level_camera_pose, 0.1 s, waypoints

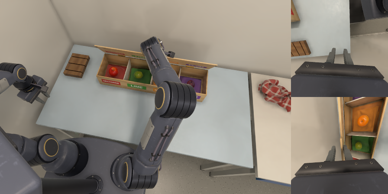R 47 730 604, 11 82 56, -16 57 -81, 26. L -484 761 355, 1 100 0, -39 0 -92, 26. Base. Camera 1003, 0 90 43, 100 0 0
R512683401511582556484557419026 L379690339501600500461500408026 B500500500

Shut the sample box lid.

R511685396511583555483556419025
